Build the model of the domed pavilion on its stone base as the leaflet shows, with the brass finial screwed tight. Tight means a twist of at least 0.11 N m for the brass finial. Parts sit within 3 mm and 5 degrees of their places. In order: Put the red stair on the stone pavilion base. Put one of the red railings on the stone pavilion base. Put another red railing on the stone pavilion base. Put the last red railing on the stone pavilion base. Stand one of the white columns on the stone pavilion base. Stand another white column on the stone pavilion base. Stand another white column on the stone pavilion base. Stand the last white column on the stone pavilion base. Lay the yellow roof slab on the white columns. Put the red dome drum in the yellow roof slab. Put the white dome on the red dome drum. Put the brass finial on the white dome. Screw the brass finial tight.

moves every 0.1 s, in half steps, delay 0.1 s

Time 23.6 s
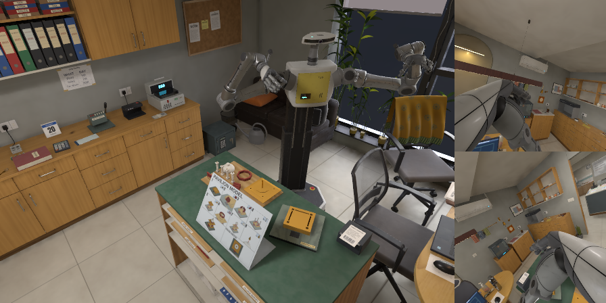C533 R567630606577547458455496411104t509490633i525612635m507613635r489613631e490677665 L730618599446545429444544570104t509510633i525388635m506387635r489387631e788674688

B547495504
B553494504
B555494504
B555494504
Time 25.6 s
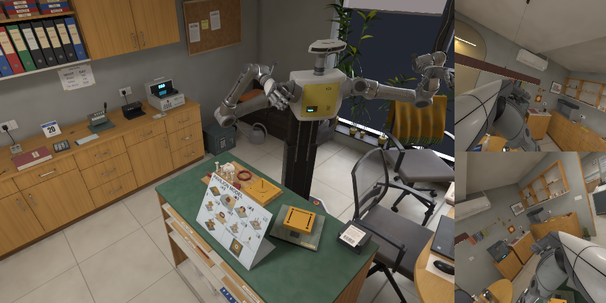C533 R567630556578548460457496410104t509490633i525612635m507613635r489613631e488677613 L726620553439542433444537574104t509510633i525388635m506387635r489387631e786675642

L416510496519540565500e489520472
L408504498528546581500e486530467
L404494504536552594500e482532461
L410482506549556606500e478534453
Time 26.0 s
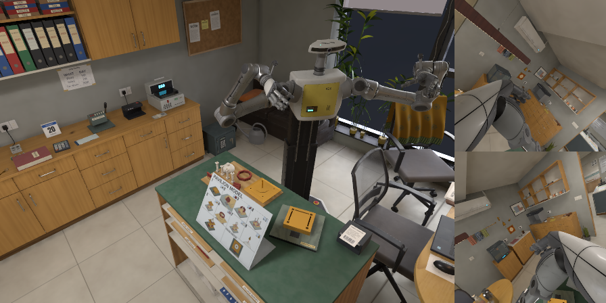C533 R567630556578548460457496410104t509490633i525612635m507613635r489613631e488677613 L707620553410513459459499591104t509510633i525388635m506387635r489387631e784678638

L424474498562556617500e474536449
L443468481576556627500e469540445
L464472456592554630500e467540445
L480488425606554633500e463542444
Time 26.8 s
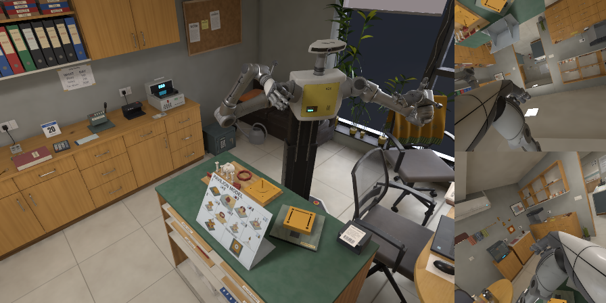C533 R567630556578548460457496410104t509490633i525612635m507613635r489613631e488677613 L692616526471424442591459509104t509510633i525388635m506387635r489387631e772692617

L441680359645530605500
L424710381647522595500
L410732412644514581500e456514454
L405736448637506568500e458510458
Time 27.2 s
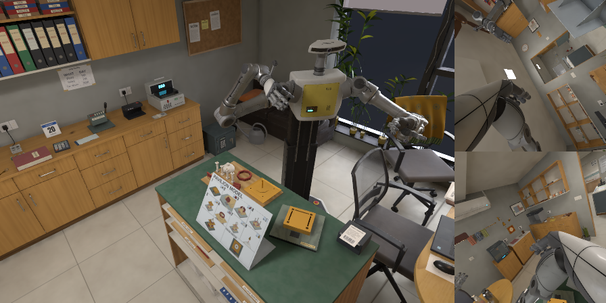C533 R567630556578548460457496410104t509490633i525612635m507613635r489613631e488677613 L679657496486498401592537487104t509510633i525388635m506387635r489387631e762698606

L405732484629500554500e460508462
L414712512616494543500e464504466
L425690532604490531500e468498467
L442660541587488522500e473496471
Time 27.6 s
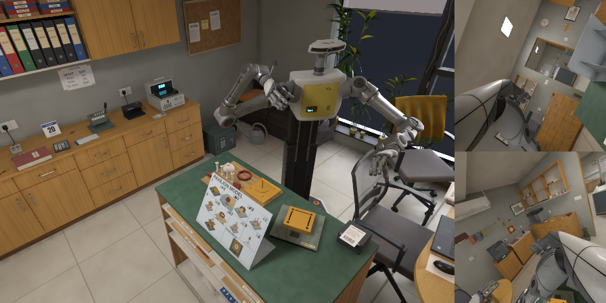C533 R566630556578548460457496410104t509490633i525612635m507613635r489613631e488677614 L660706494474568431572561533104t509510633i525388635m506387635r489387631e753701599

L456626542571488515500e477494475
L470592539550492508500e483494481
L481556529532494505500
L493526516518496501500
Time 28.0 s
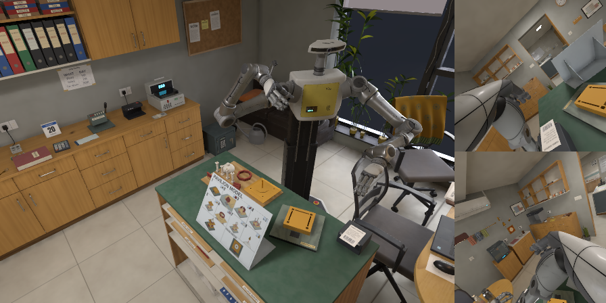C533 R566630556578547460457496410104t509490633i525612635m507613635r489613631e488677614 L651731503471589465563545563104t509510633i525388635m506387635r489387631e748701595

L498506508
hold
hold
L502498502
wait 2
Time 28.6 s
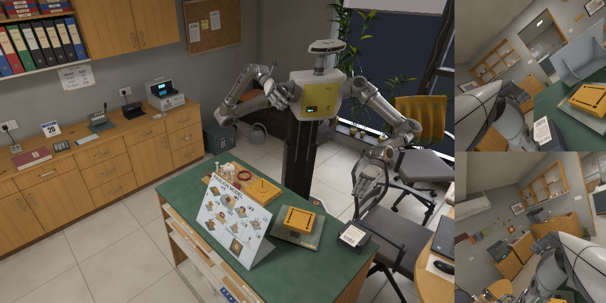C533 R566630556579547460457496410104t509490633i525612635m507613635r489613631e488677613 L650733505471591470562542566104t509510633i525388635m506387635r489387631e748701594

L504496504
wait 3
R504498504
R506500506500498500500
R513502511502494496500e498502506
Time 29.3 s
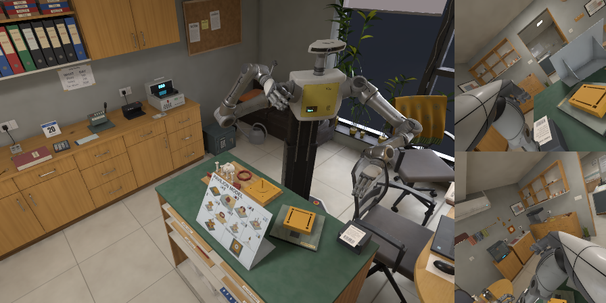C533 R567630556579547460457496410104t509490633i525612635m507613635r489613631e488677613 L651733505471591470562542566104t509510633i525388635m506387635r489387631e748701594

R519504519506488494500e495500512
R525504527508484490500e495498516
R532504533509482488500e491500520 L502498504
R538504540513478481500e489500527
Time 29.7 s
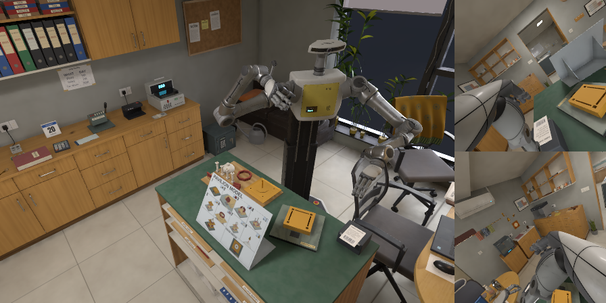C533 R571631560584544469465502407104t509490633i525612635m507613635r489613631e487677616 L651733505471591470562542566104t509510633i525388635m506387635r489387631e748701594

R540500546517474477500e487502529
R542494552521472471500e488496533
R541486556524470465500e486496539
R537478558530470459500e486498541
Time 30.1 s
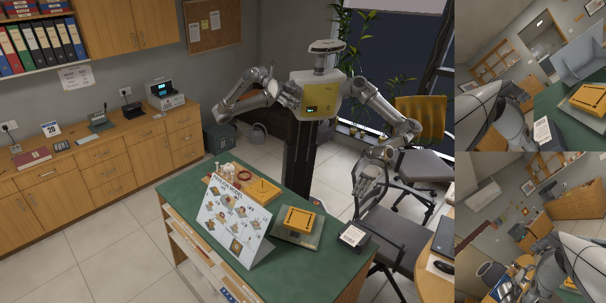C533 R579631570594531490483519403104t509490633i525612635m507613635r489613631e485676622 L651733505471591470562542566104t509510633i525388635m506387635r489387631e748701594

R531464555536472452500e486494541
R522452545543476444500e486484547
R511440530549480438500e486484547
R498432510555486433500e486482547
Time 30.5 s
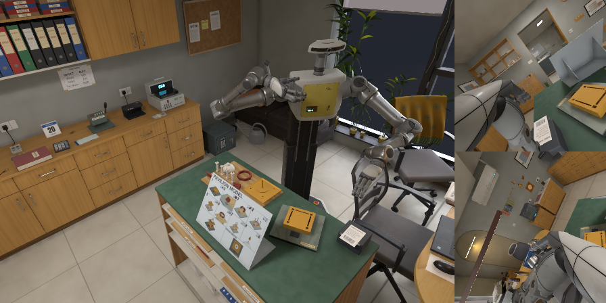C533 R585622580599496511512545412104t509490633i525612635m507613635r489613631e481673632 L651733505471591470562542566104t509510633i525388635m506387635r489387631e748701594

R481426483561494429500e488476545
R462432450569504425500e490472545
R442446417576514422500e492468542
R423474385582524422500e492464540
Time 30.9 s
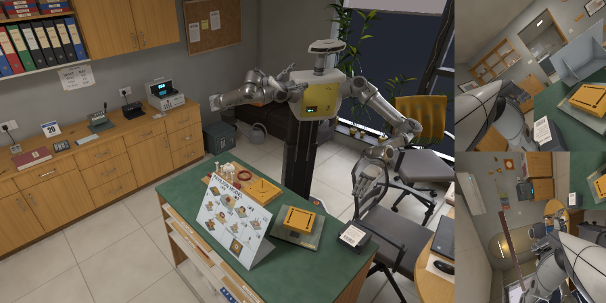C533 R579606574584446500542565437104t509490633i525612635m506613635r489613631e479668641 L651733505471591470562542566104t509510633i525388635m506387635r489387631e748701594

R405510360589534424500e494462536
R389558343595542428500e495458532
R374610342601552431500e501452528
R365666358605560439500e499454524
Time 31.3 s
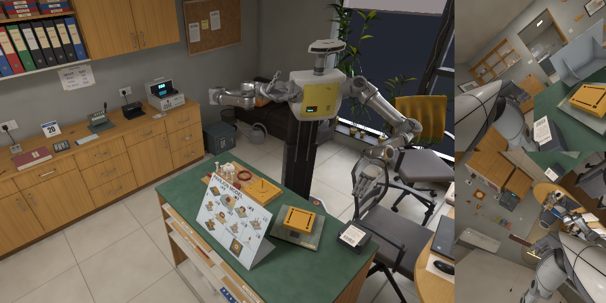C533 R557610542542429443567566467104t509490633i525612635m506613635r489613631e478660649 L651733505471591470562542566104t509510633i525388635m506387635r489387631e748701594

R361716390612566447500e503448516
R361754436614568455500e504446510
R357782491618572460500e506452504
R350768541612578461500e504468504
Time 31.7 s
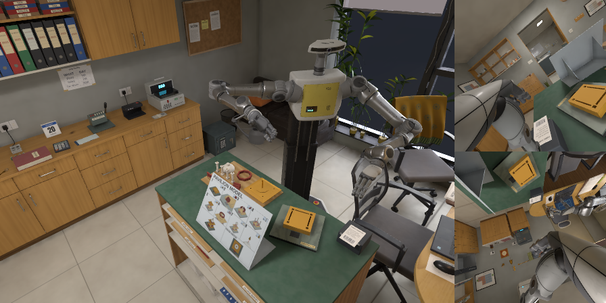C533 R526659520487488402579558482104t509490633i525612635m506613635r489613631e478651654 L651733505471591470562542566104t509510633i525388635m506387635r489387631e748701594

R351704571596578459500e502482508
R369632578576572456500e500492510
R400588583564564455500e500492510
R430568587560556455500e500492508
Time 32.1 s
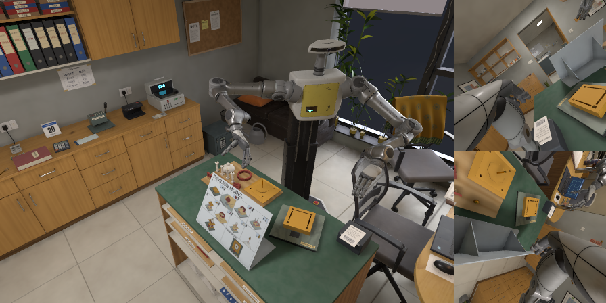C533 R496700535450553431585546474104t509490633i525612635m506613635r489613631e478650658 L651733505471591470562542566104t509510633i525388635m506387635r489387631e748701594

R458556592558546455500e500496506
R482542591552538456500e500496508
R500530588548532456500e500496508
R512516586546528456500e500496508
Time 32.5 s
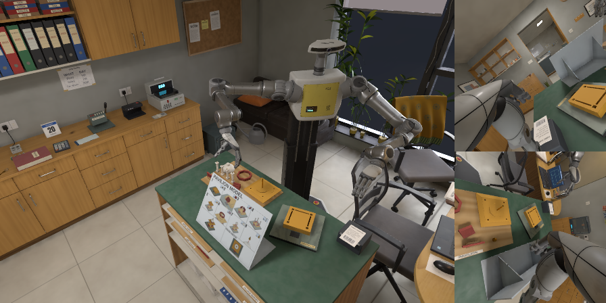C533 R488713554458586472587530462104t509490633i525612635m506613635r489613631e478651661 L651733505471591470562542566104t509510633i525388635m506387635r489387631e748701594

R522504577540522458500e500496504
R527494569536516460500e500494502
R531488561530512463500e500494500
R530482553526508465500e500496500
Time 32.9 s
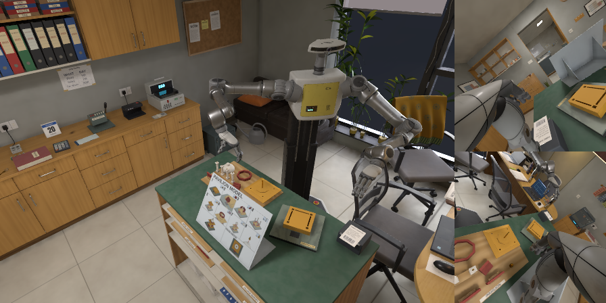C533 R494714570483599501588516456104t509490633i525612635m506613635r489613631e478652665 L651733505471591470562542566104t509510633i525388635m506387635r489387631e748701594

R526480545521506469500e502492502
R524478535517504475500e502492500
R519480529513502479500e500498496
R515480521509500484500
